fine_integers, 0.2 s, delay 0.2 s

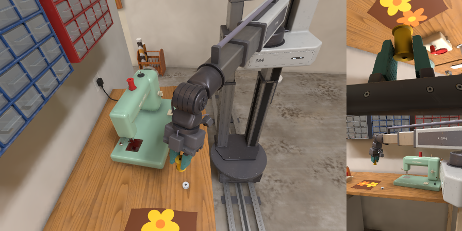R 659 -378 249, 31 -19 -93, 52 86 0, 25. Camera 968 -332 707, -73 -11 -68, -6 99 -10
65877,-37799,24916,7465,26762,-1378,2550

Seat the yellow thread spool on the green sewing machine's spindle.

65877,-37792,29726,7464,26764,-1371,1
